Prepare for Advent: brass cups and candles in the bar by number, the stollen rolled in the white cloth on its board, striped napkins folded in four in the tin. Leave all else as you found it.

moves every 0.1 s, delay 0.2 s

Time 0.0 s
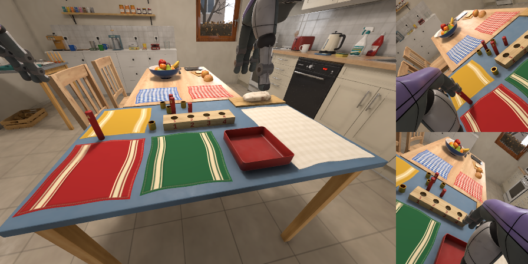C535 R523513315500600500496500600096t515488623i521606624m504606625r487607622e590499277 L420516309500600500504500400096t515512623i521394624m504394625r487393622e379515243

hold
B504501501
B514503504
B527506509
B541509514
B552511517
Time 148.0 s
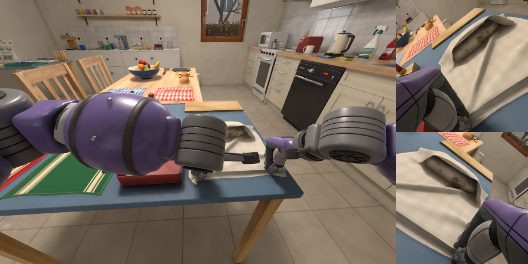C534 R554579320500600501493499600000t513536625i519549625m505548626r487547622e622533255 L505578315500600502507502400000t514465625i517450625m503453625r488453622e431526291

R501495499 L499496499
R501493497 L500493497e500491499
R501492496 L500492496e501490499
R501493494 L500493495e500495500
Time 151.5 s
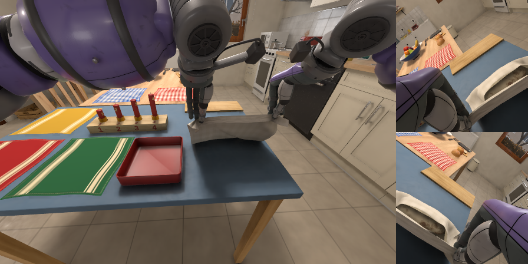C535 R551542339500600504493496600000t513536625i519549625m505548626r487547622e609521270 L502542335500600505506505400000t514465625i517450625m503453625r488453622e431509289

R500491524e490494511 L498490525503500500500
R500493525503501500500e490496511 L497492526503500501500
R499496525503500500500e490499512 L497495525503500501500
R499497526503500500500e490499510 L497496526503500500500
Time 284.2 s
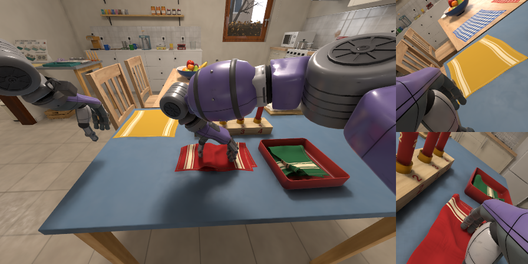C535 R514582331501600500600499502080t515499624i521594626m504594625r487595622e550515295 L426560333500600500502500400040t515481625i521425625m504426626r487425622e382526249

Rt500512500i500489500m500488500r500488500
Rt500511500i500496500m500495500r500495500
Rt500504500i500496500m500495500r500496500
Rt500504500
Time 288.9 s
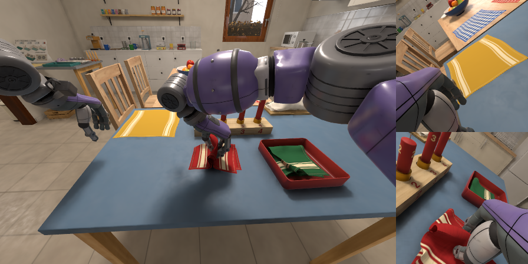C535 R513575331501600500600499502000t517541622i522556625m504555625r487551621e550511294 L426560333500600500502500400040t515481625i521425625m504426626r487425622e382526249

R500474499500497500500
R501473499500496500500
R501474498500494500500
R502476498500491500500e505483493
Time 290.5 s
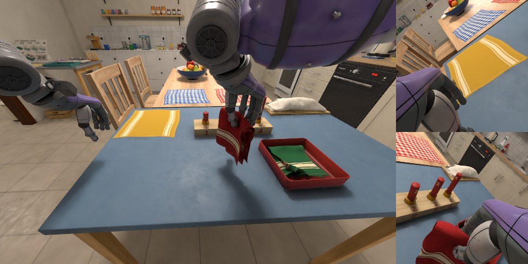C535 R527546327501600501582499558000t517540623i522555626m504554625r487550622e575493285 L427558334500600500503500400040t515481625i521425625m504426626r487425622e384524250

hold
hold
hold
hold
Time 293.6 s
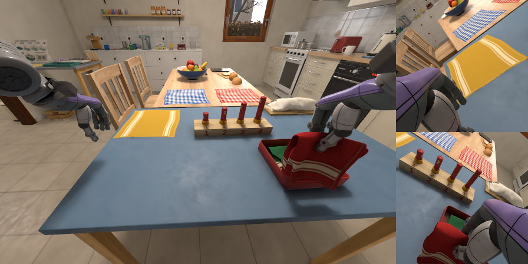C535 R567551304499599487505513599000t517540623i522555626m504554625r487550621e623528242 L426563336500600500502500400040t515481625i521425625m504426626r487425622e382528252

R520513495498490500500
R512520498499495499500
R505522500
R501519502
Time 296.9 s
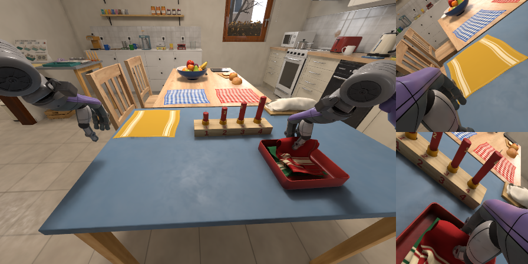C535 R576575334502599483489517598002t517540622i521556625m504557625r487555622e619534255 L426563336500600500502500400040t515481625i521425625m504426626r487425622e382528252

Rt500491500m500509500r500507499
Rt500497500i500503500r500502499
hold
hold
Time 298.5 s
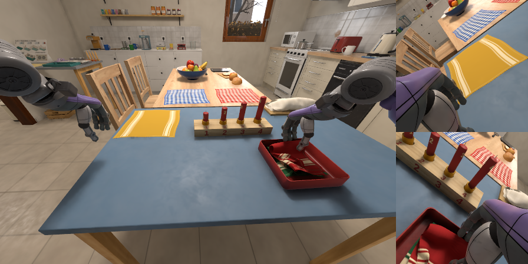C535 R576573336501599488489512599040t515519624i521574625m504574625r487575621e619533256 L426563336500600500502500400040t515481625i521425625m504426626r487425622e382528252

hold
hold
hold
R502501497501499501500t500506500i500495500m500496500r500495500
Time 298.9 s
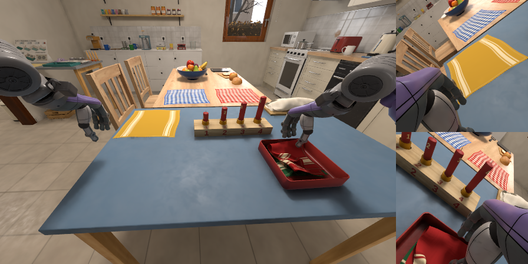C535 R576572338502599490489511599040t515519624i521574625m504574625r487575621e618533256 L426563336500600500502500400040t515481625i521425625m504426626r487425622e382528252

R504501493502498501500
R506501490503498501500i500495500m500496500r500495500
R506500489504498500500i500498500m500499500
R507501487504497500500t500508498i500495499m500498500
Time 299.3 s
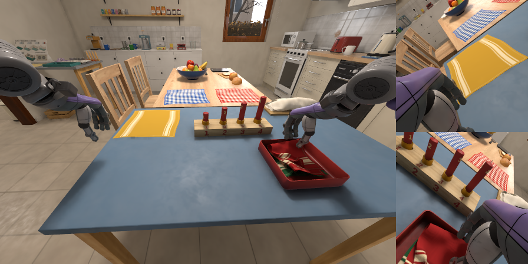C535 R578572336501600492487508599030t515525624i521570625m504571625r487570621e620534252 L426563336500600500502500400040t515481625i521425625m504426626r487425622e382528251

R507502486505497501500t500501500i500499500m500500501
R506505486504497501500t500507498i500495499m500498499
R505507486503498501500t500496501i500502500m500499500
R502510488
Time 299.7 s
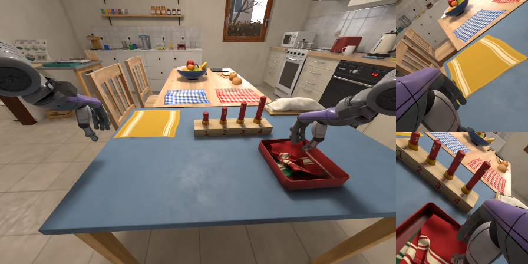C535 R580573330500600499483501599024t515529624i521566625m504570625r487569621e623535244 L426563336500600500502500400040t515481625i521425625m504426626r487425622e382528251

R500512491
R496513492500499500500
R492511493
R489508495
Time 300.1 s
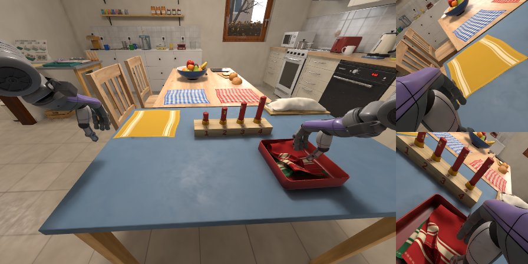C535 R580578326500600500482500598028t515525624i521568625m504569625r487569621e625536239 L426563336500600500502500400040t515481625i521425625m504426626r487425622e382528252

R486505497
R485504498
R485504499
R487505499
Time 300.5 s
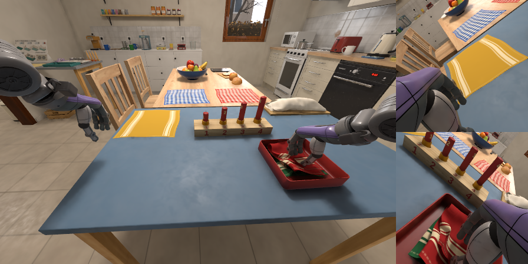C535 R575580325500600500481500598028t515525624i521568625m504569625r487569621e624536240 L426563336500600500502500400040t515481625i521425625m504426626r487425622e382528252

R490505499
R493505499
R495504499
hold
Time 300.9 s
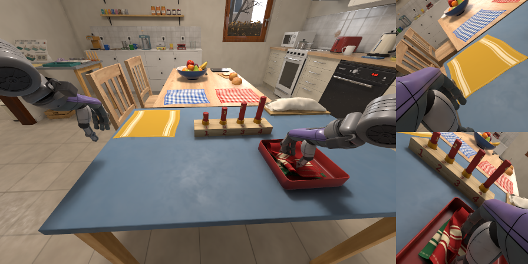C535 R571582324500600500482500598028t515525624i521568625m504569625r487569621e624537242 L426563336500600500502500400040t515481625i521425625m504426626r487425622e382528252

hold
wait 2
R500497500t500503500i500497500m500496500r500496500
R500494501500499500500
R501490501500498500500t500503499i501500500m500499500r500495500
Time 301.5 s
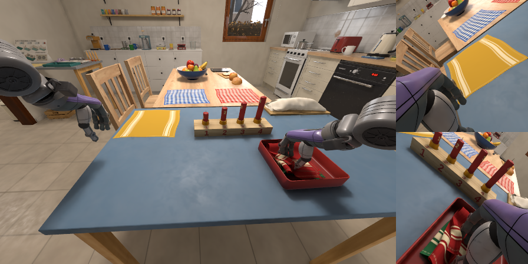C535 R570582324500600500481500598028t515525624i521568625m504569625r487569621e624537243 L426563336500600500502500400040t515481625i521425625m504426626r487425622e382528252

R502488501500497500500t501511497i500496499m500498499r500496500
R502485501500496500500t502518495i500492498m500496498
R500485501500495500500t502518494i499490497m500495498r500498500
R494489501500492500500t501511496e500494504
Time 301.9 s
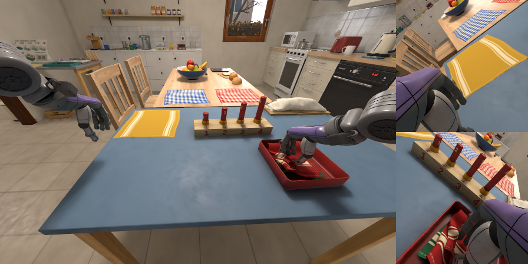C535 R570578324500600500478500598016t515533623i521565624m504565625r487563621e624536242 L426563336500600500502500400040t515481625i521425625m504426626r487425622e382528251

R489495502500490500500t498485505i500506503m500503502r500503500
R490503501500492500500t498483506i501507503
R494506500
Ri500502500
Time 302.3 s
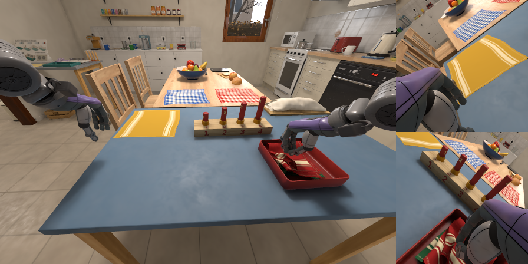C535 R568574325500600500467500594009t516538622i521561625m504563624r487563621e623535244 L426563336500600500502500400040t515481625i521425625m504426626r487425622e382528252

hold
hold
R499502500
R499505499500499500500
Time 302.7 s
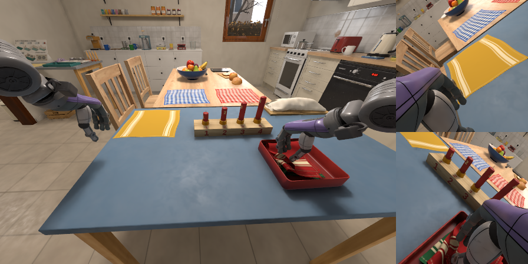C535 R567576325500600500466500594021t515529625i521565625m504565625r487565621e623535245 L426563336500600500502500400040t515481625i521425625m504426626r487425622e382528252

R498509499
R498510499
R497511500
R498510500
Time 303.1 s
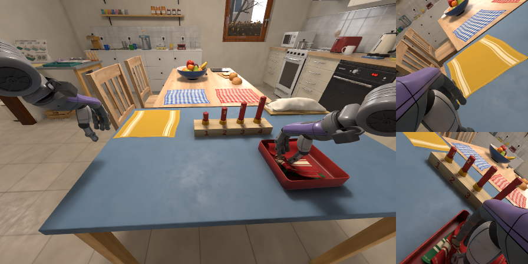C535 R566579325500600500465500594021t515529625i521565625m504565625r487565621e623536245 L426563336500600500502500400040t515481625i521425625m504426626r487425622e382528252

R498509500
R499508500
R499506500
R500504500
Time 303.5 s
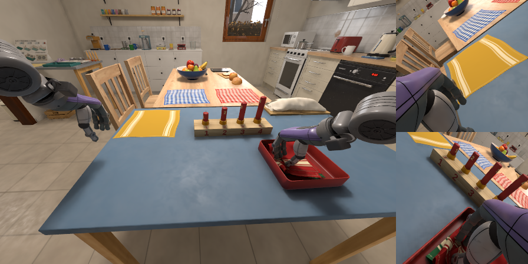C535 R565582325500600500465500594020t515529625i521565625m504565625r487565621e623536245 L426563336500600500502500400040t515481625i521425625m504426626r487425622e382528252

hold
hold
R501498500500501500500t501496500i500503501m500503500r500503500
R501491500t501489500i500510501m500508500r500509500
R501482500501502500500t501486499i500512500m500509500r500509500
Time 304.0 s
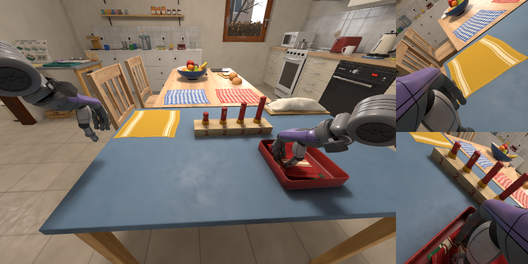C535 R565582325500600500465500594021t515529624i521565625m504565625r487566621e623536245 L426563336500600500502500400040t515481625i521425625m504426626r487425622e382528252

R500475500500503500500i500508500
R497467501500504500500t500497500i500502500
R491463502500505500500t499502501i500499500
R479469503500506500500
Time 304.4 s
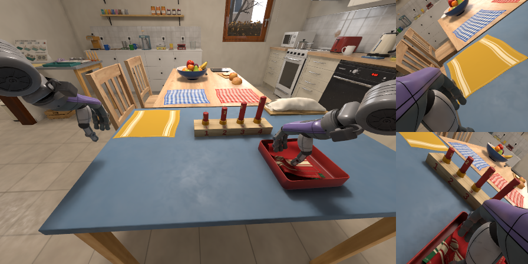C535 R565573325500600500469500595044t516516624i521576626m504574625r487575622e623535246 L426563336500600500502500400040t515481625i521425625m504426626r487425622e382528252

R466478505500506500500e487487531
R459487506500506500500t500501500
R456489506500506500500
R457492506500505500500
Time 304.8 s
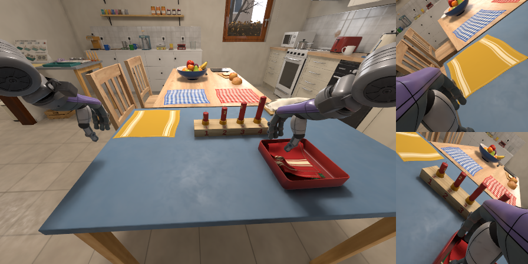C535 R553563327500600500477500597041t515519625i521575626m504574626r487575622e617530257 L426563336500600500502500400040t515481625i521425625m504426626r487425622e382528252

R456492506500505500500
R456493506500505500500
R456494506501505500500e468486533
R455495506501505500500
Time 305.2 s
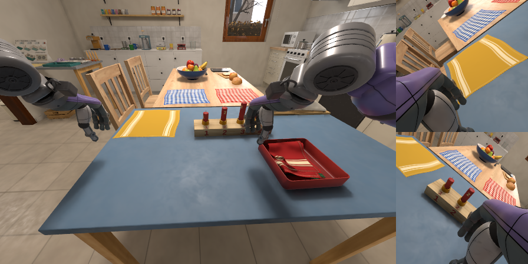C535 R536560329500600499484501599040t515519625i521575626m504574626r487575621e607526272 L426563336500600500502500400040t515481625i521425625m504426626r487425622e382528252

R456497506500504500500
R456499507500503501500
R456501507500502501500
R455502506500502500500
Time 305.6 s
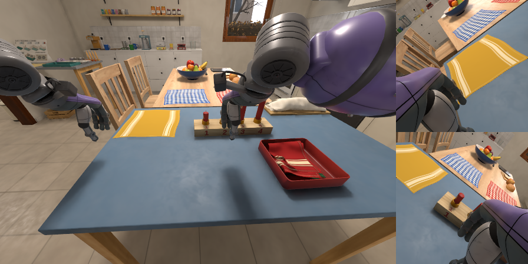C535 R517558332500600500490500600040t515519625i521575626m504574626r487575621e592521285 L426563336500600500502500400040t515481625i521425625m504426626r487425622e382528252

R455503506501502500500
R456503507501503500500
R457502507
R457502506501502500500
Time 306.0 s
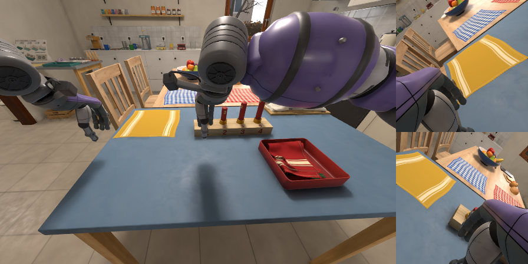C535 R499559334500600500494500600040t515519625i521575626m504574626r487575621e575520293 L426563336500600500502500400040t515481625i521425625m504426626r487425622e382528252

R461502506501502500500
R466502505
R472501504500501501500
R479501503500501501500
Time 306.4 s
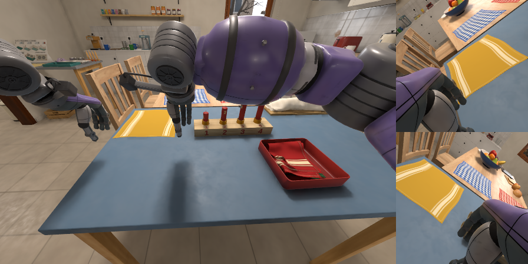C535 R483560337501600500496500600040t515519625i521575626m504574626r487575622e558519297 L426563336500600500502500400040t515481625i521425625m504426626r487425622e382528252

R485501502
R492501501501501500500
hold
hold
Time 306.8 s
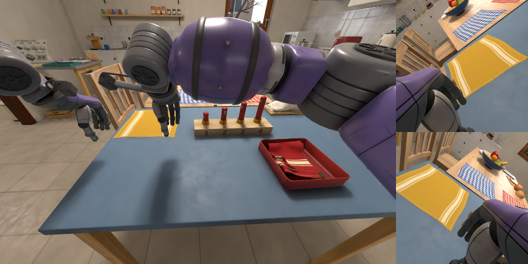C535 R476560338500600500498500600040t515519625i521575626m504574626r487575621e551519298 L426563336500600500502500400040t515481625i521425625m504426626r487425622e382528252

hold
hold
B501500500
B509500500
B524500500
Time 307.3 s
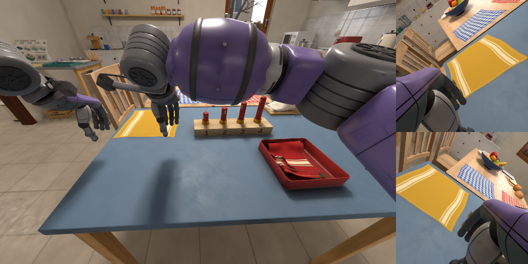C535 R476560338500600501498499600040t515519625i521575626m504574626r487575621e551519298 L426563336500600500502500400040t515481625i521425625m504426626r487425622e382528252

B540500500
B552500500
B554500500
B550500500
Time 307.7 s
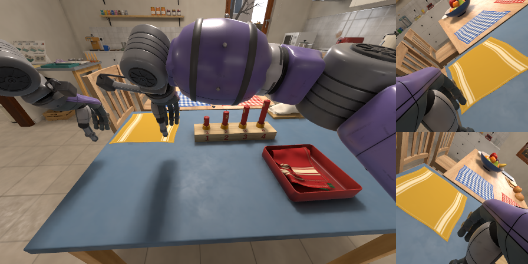C535 R472555343500600501498499600040t515519625i521575626m504574626r487575621e547513303 L422557341500600500502500400040t515481625i521425625m504426626r487425622e377523257

B537499499
B521499499
hold
hold
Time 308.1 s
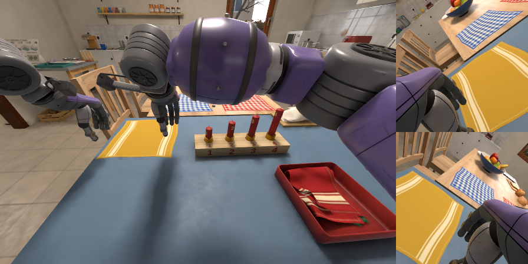C536 R476558339500600501498499600040t515519625i521575626m504574626r487575621e551516298 L426560337500600500502500400040t515481625i521425625m504426626r487425622e382525252

hold
hold
hold
hold
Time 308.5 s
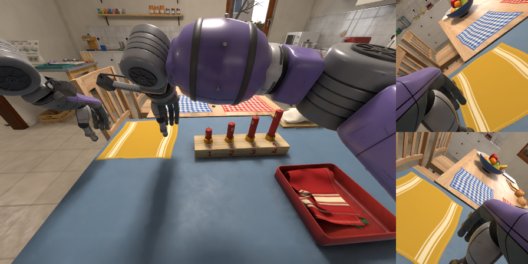C535 R476557336500600501498499600040t515519625i521575626m504574626r487575621e551515297 L426559334500600500503500400040t515481625i521425625m504426626r487425622e382525249

R500500500 L500500500i500501500
R499501504t500494500i500505500m500506500r500506500 L500501504t500505500i500495500m500495500r500495500
R497503509 L499502509t500506500i500494500m500494500r500494500
R496504514 L499503515
R495505518i500502500 L499503519
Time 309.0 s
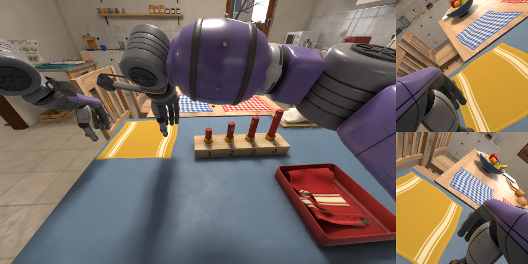C535 R475557337500600501498499600046t515517625i521577626m504578626r487578622e550516296 L426559334500600500503500400045t515483625i521423625m504423626r487423622e383524250

R493507523 L499504524
R492509527 L498505528
R491510529 L498507530
R492512528 L498509530
